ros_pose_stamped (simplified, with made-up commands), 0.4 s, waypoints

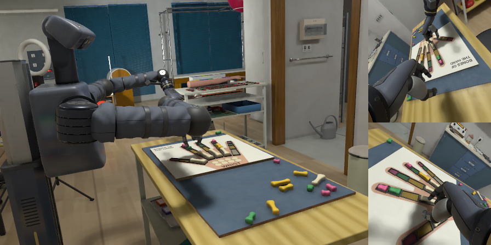R 508 123 79, 1 12 -99, 100 -7 1, 19, tips 15 23 124, 15 71 125, 6 43 72, -10 40 66, -22 39 59. L 520 410 162, 0 0 -100, -24 97 0, 20, tips 15 -23 125, 15 -71 126, 7 -44 74, -10 -41 66, -21 -39 60. Base. Camera 86 -1029 463, 31 92 -23, 94 -34 -8
right_pose: {position: {x: 0.5083, y: 0.1230, z: 0.0791}, orientation: {x: -0.729, y: -0.682, z: -0.047, w: 0.040}}
right_gripper: {position: 0.0193}
right_thumb: {thumb_x: 0.0150, thumb_y: 0.0226, thumb_z: 0.1245}
right_index: {index_x: 0.0151, index_y: 0.0706, index_z: 0.1255}
right_middle: {middle_x: 0.0065, middle_y: 0.0433, middle_z: 0.0723}
right_ring: {ring_x: -0.0098, ring_y: 0.0404, ring_z: 0.0659}
right_little: {little_x: -0.0216, little_y: 0.0391, little_z: 0.0593}
left_pose: {position: {x: 0.5202, y: 0.4103, z: 0.1619}, orientation: {x: -0.123, y: 0.992, z: 0.000, w: 0.001}}
left_gripper: {position: 0.0198}
left_thumb: {thumb_x: 0.0147, thumb_y: -0.0225, thumb_z: 0.1245}
left_index: {index_x: 0.0151, index_y: -0.0710, index_z: 0.1260}
left_middle: {middle_x: 0.0067, middle_y: -0.0436, middle_z: 0.0735}
left_ring: {ring_x: -0.0099, ring_y: -0.0405, ring_z: 0.0660}
left_little: {little_x: -0.0211, little_y: -0.0388, little_z: 0.0598}
base: {forward: 0.0000, left: 0.0000, turn_left: 0.000}

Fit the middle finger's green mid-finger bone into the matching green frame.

right_pose: {position: {x: 0.4980, y: -0.0242, z: 0.0780}, orientation: {x: -0.804, y: -0.595, z: -0.013, w: 0.007}}
right_thumb: {thumb_x: 0.0151, thumb_y: 0.0229, thumb_z: 0.1245}
right_index: {index_x: 0.0151, index_y: 0.0697, index_z: 0.1254}
right_middle: {middle_x: 0.0065, middle_y: 0.0434, middle_z: 0.0738}
right_ring: {ring_x: -0.0099, ring_y: 0.0404, ring_z: 0.0660}
right_little: {little_x: -0.0215, little_y: 0.0393, little_z: 0.0595}
left_pose: {position: {x: 0.5201, y: 0.4103, z: 0.1619}, orientation: {x: -0.123, y: 0.992, z: 0.001, w: 0.001}}
left_gripper: {position: 0.0196}
left_thumb: {thumb_x: 0.0149, thumb_y: -0.0222, thumb_z: 0.1245}
left_index: {index_x: 0.0143, index_y: -0.0715, index_z: 0.1258}
left_middle: {middle_x: 0.0066, middle_y: -0.0432, middle_z: 0.0733}
left_ring: {ring_x: -0.0099, ring_y: -0.0402, ring_z: 0.0655}
left_little: {little_x: -0.0209, little_y: -0.0387, little_z: 0.0597}
